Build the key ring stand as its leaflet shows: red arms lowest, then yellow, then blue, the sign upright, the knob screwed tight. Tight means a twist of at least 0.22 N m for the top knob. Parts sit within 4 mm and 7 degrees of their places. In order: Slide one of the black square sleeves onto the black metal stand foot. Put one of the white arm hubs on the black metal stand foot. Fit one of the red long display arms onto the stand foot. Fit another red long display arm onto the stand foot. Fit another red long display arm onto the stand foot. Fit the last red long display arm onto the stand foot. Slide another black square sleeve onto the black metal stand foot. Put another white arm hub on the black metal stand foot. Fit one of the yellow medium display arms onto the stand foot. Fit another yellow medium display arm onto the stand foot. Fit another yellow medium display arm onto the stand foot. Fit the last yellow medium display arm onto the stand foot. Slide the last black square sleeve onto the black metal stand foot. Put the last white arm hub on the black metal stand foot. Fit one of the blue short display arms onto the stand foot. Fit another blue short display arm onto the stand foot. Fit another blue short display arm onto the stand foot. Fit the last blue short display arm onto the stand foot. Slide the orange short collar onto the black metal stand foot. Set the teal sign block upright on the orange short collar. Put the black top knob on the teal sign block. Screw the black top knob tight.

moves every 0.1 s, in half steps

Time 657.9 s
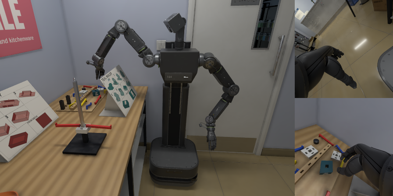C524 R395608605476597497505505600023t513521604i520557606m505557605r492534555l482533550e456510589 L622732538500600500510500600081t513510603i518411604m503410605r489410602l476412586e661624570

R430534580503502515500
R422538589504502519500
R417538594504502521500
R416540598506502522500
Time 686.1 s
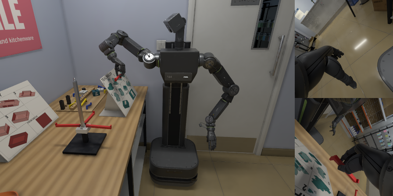C524 R454583531490597476599508491007t513528605i518548605m503547605r492534555l482533550e449529612 L622732538500600500510500600081t513510603i518411604m503410605r489410602l476412586e661624570

hold
hold
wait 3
R500500500
R498500500
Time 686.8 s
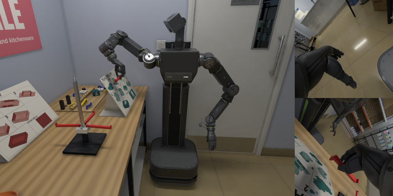C524 R454584531490597476599508492007t513528605i518548605m503547605r492534555l482533550e449530612 L622732538500600500510500600081t513510603i518411604m503410605r489410602l476412586e661624570

hold
hold
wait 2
R502494500 L500496500
R502482500e500484500 L500482500e500482500
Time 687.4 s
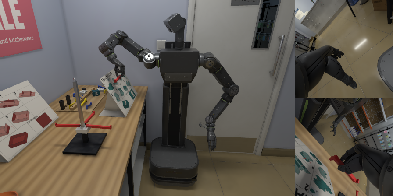C524 R454584531490597476599508492007t513528605i518548605m503547605r492534555l482533550e449530612 L622732538500600500510500600081t513510603i518411604m503410605r489410602l476412586e661624570

R502464500e500466500 L500464500e500464500
R500446500e500450500 L500446500e502448500
R500438500e500444500 L500438500e504440501
R500438500e500442500 L500440500e502440500
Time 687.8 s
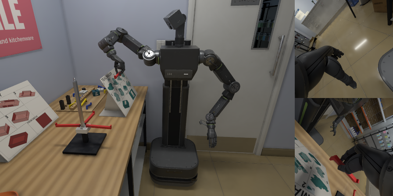C524 R454577531490597476599508492007t513528605i518548605m503547605r492534555l482533550e449523612 L622725538500600500510500600081t513510603i518411604m503410605r489410602l476412586e662617570

R502450498e498444500 L500450500e496448499
R502468498 Le494466499
hold
hold
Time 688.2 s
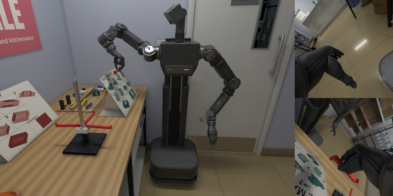C524 R454571531490597476599508492007t513528605i518548605m503547605r492534555l482533550e449516611 L621719538500600500510500600081t513510603i518411604m503410605r489410602l476412586e661611570

hold
L502498500
hold
hold
B502500500
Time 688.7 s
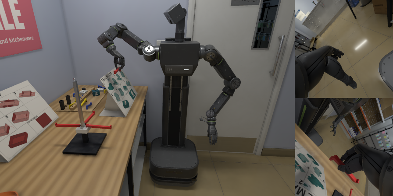C524 R454570531490597476599508492007t513528605i518548605m503547605r492534555l482533550e449516611 L622718538500600500510500600081t513510603i518411604m503410605r489410602l476412586e661610570

B509500500
B519500500
B530500501
B540500501
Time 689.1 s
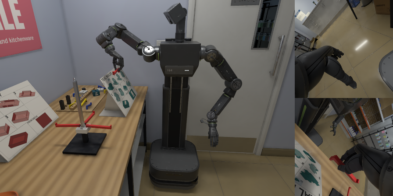C524 R453570522490597476599508492007t513528605i518548605m503547605r492534555l482533550e448516603 L621718528500600500509500600081t513510603i518411604m503410605r489410602l476412586e660610563

B548500501
B555500501
B560500501
B563500501
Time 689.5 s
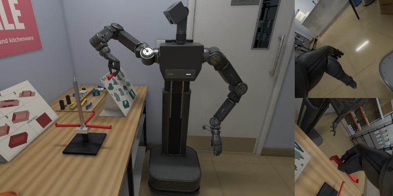C524 R451570496490597476599508493007t513528605i518548605m503547605r492534555l482533550e445516580 L618718503500600500509500600081t513510603i518411604m503410605r489410602l476412586e658610539

B565500501
B564499501
B562499501
B557500501
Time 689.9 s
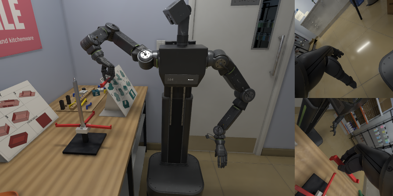C524 R448570467490597476599508493007t513528605i518548605m503547605r492534555l482533550e442516551 L616719476500600500509500600081t513510603i518411604m503410605r489410602l476412586e655610512

R501498504 B551500500
B544500500
B535500501
B525500501
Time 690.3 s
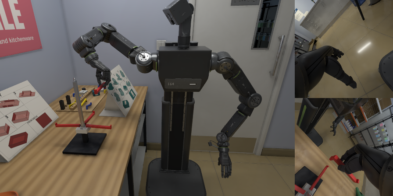C524 R446570449490597476599508493007t513528605i518548605m503547605r492534555l482533550e441516532 L614719458500600501509499600081t513510603i518411604m503410605r489410602l476412586e654610492

B514500500
hold
hold
hold
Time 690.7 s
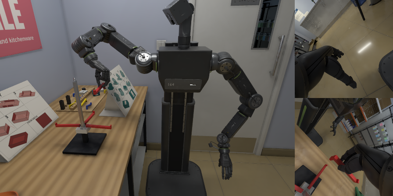C524 R446570448490597476599508493007t513528605i518548605m503547605r492534555l482533550e441516529 L614718456500600500509500600081t513510603i518411604m503410605r489410602l476412586e653610489

hold
hold
R494484489498504502500
R488468479497508504500
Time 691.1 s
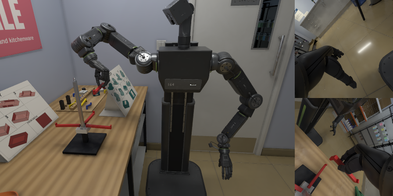C524 R446569447490596476599508492007t513528605i518548605m503547605r492534555l482533550e440516528 L614718456500600500509500600081t513510603i518411604m503410605r489410602l476412586e653610489

R477456461495514503500
R469456441495516503500
R457466418495516505500
R446480403495514505500
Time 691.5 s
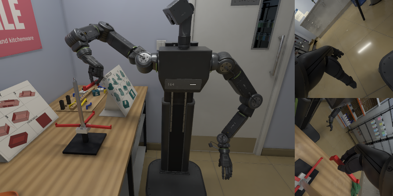C524 R440563437486596475598510484007t513528605i518548605m503547605r492534555l482533550e438514522 L614718456500600500509500600081t513510603i518411604m503410605r489410602l476412586e653610489

R438502394495512503500
R429524394495510503500
R426548402
R424568411498502502500
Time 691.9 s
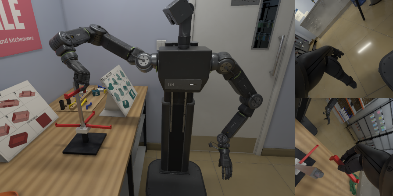C524 R428567421484595474597511479007t513528605i518548605m503547605r492534555l482533550e431517507 L614718456500600500509500600081t513510603i518411604m503410605r489410602l476412586e653610489

R427588428
R431602447498496500500
R441614470500494500500
R455622489502490498500
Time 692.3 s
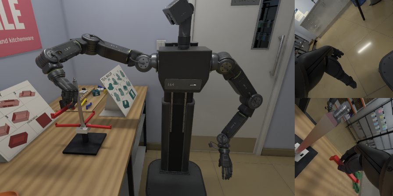C524 R418583413485596474598510482007t513528605i518548605m503547605r492534555l482533550e424528495 L614718456500600500509500600081t513510603i518411604m503410605r489410602l476412586e653610489

R472624509502488498500
R487622522502486498500
R502608533502488498500
R513592535504488499500
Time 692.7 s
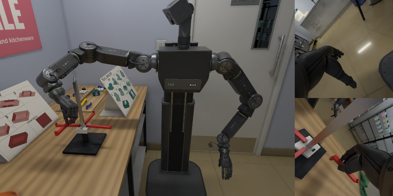C524 R415602416489596475599509489007t513528605i518548605m503547605r492534555l482533550e421538493 L614718456500600500509500600081t513510603i518411604m503410605r489410602l476412586e653610489

R518570534
R519552528504492499500
R515530519
hold
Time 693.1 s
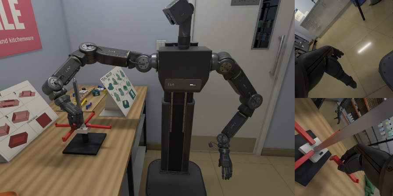C524 R418610420490597476599508493007t513528605i518548605m503547605r492534555l482533550e421540494 L614718456500600500509500600081t513510603i518411604m503410605r489410602l476412586e653610489

hold
R504500503500500500500
hold
hold
hold
R502498502
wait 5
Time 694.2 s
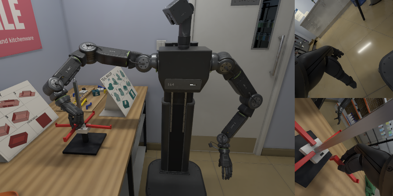C524 R418611420490597476599508493007t513528605i518548605m503547605r492534555l482533550e421540494 L614718456500600500509500600081t513510603i518411604m503410605r489410602l476412586e653610489

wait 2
R504502513
R503508525498502502500
R502514533496504501500
R501518535
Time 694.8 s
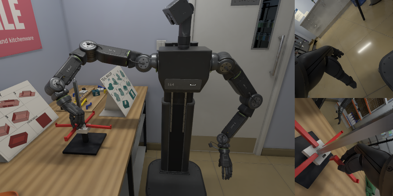C524 R418612423490596475599508492007t513528605i518548605m503547605r492534555l482533550e422537495 L614718456500600500509500600081t513510603i518411604m503410605r489410602l476412586e653610489

R500522529
R500526518
R500520508
R501512504
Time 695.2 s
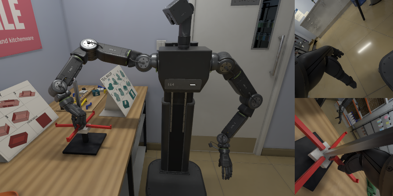C524 R418616426490596475599508491007t513527605i518548605m503548605r492534555l482533550e422536497 L614718456500600500509500600081t513510603i518411604m503410605r489410602l476412586e653610489

hold
hold
hold
R502508500
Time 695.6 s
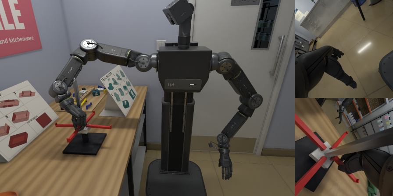C524 R418616426490596475599508491007t513527605i518548605m503548605r492534555l482533550e422536496 L614718456500600500509500600081t513510603i518411604m503410605r489410602l476412586e653610489

R502516502
R502516502
hold
hold
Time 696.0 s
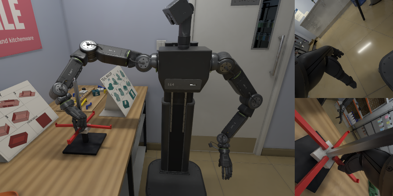C524 R418619426490596475599508491007t513527605i518548605m503548605r492534555l482533550e422537496 L614718456500600500509500600081t513510603i518411604m503410605r489410602l476412586e653610489

R502500500
hold
hold
Rt499502499i499500500m500500501
Rt500501500i499500500m500500501
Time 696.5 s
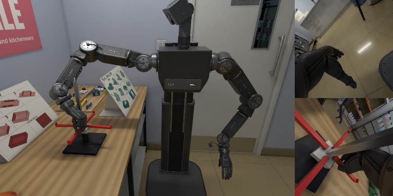C524 R418619426490596475599508491009t513527605i518549605m503548606r492534555l482533550e422538496 L614718456500600500509500600081t513510603i518411604m503410605r489410602l476412586e653610489

Rt500499500i500501500m500500499
Rm500500499
Rt500499500i501502500m500502499
R502496502t500498500i500502500m500503500
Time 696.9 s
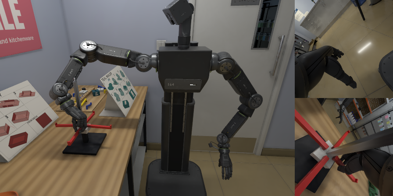C524 R418619426490596475599508491012t513525605i518550605m503550605r492534555l482533550e422538496 L614718456500600500509500600081t513510603i518411604m503410605r489410602l476412586e653610489

R503484505t500495500i500506500m500506500
R504470509i501506500m501506500
R506462511t500497499i501505500m501505500
R506462511i501503500m502503500
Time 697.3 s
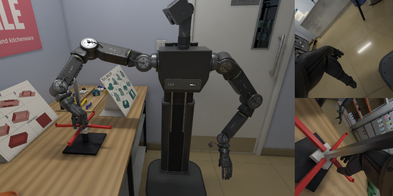C524 R419615427489596475599509491022t512521605i519556605m504556605r492534555l482533550e422534497 L614718456500600500509500600081t513510603i518411604m503410605r489410602l476412586e653610489

R506472509
hold
Rt500501500
hold
hold
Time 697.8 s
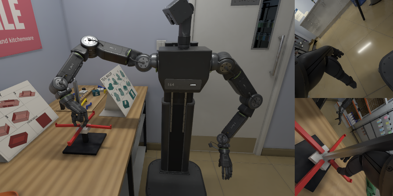C524 R419612428490596475599508491023t512522604i519557605m505557605r492534555l482533550e423532498 L614718456500600500509500600081t513510603i518411604m503410605r489410602l476412586e653610489

hold
R499484506503504505500t500494500i500506500m500506500
R492470509511508508500t500492500
R487456505518510514500t501491500
R482450496525510517500t501494500m500502500
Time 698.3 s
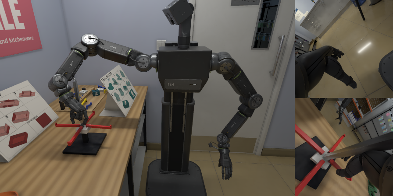C524 R418609429486597481599512489035t512515604i519563605m505563605r492534555l482533550e424529497 L614718456500600500509500600081t513510603i518411604m503410605r489410602l476412586e653610489

R477454481533506519500t500499500m500501500
R473462470541500520500t500502500
R469476463543496521500e509492404
R466486465543492519500e520486382
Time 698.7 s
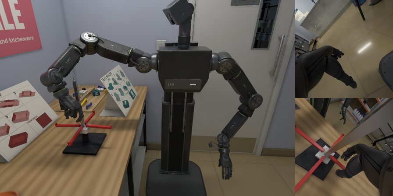C524 R413603426475597501597525491036t513514604i519563605m505563605r492534555l482533550e425526488 L614718456500600500509500600081t513510603i518411604m503410605r489410602l476412586e653610489

R465494473544486517500e531484374
R465502483542480513500e540488371
R463506503541476510500e552484372
R457508522537476507500e568478375
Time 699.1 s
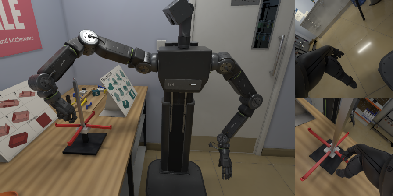C524 R406602424468592521595532507036t513515604i519563605m505563605r492534555l482533550e430523467 L614718456500600500509500600081t513510603i518411604m503410605r489410602l476412586e653610489

R452504545531474506500e563480398
R447500569525472505500e546484434
R444498595522470504500e520484480
R442496615518470502500e501480516
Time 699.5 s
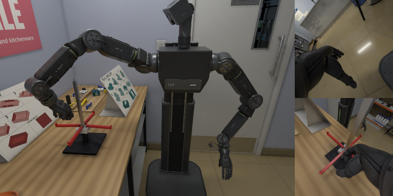C524 R398603433461587530591531526036t513515604i519563605m505563605r492534555l482533550e438520455 L614719456500600500509500600081t513510603i518411604m503410605r489410602l476412586e653610489

R443496629512472500500
R448498636508472500500
R453502642505472497500
R459504643501472496500
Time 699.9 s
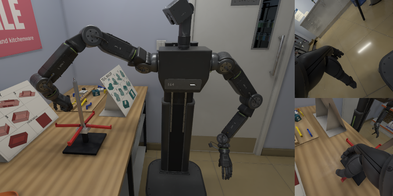C524 R389603454457586528586529542036t513515604i519563605m505563605r492534555l482533550e436516463 L614718456500600500509500600081t513510603i518411604m503410605r489410602l476412586e653610489

R466510640495470493500
R472516631493468493500
R482522611489468492500
R489526586489472494500
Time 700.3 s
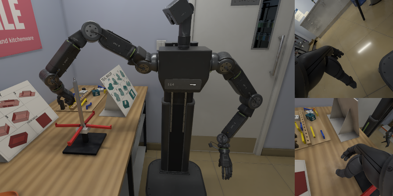C524 R384605474456588518579528555036t513515604i519563605m505563605r492534555l482533550e434512476 L614718456500600500509500600081t513510603i518411604m503410605r489410602l476412586e653610489

R499526557491476494500
R501524535493480495500
hold
R502508509
